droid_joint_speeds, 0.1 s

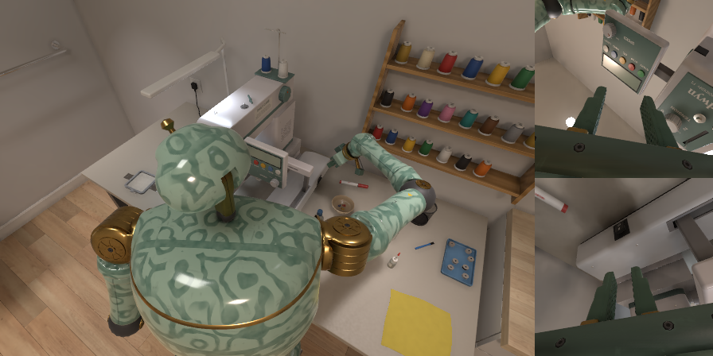R joints 76 54 -80 78 109 -62 -7, 599 -322 194, 38 35 -86, -67 74 0, 20. L joints -19 13 0 122 146 -67 -80, 327 114 289, 41 -81 43, 89 45 0, 44. Torso joints 382. Base. Camera -245 -101 1014, 67 5 -74, 6 -100 -1

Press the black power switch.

[0.00, 0.01, 0.00, 0.02, -0.01, 0.00, 0.02, 0.82, -0.01, 0.00, 0.01, 0.01, 0.01, -0.01, 0.00, 0.60, 0.000, 0.015, -0.084, 0.16]
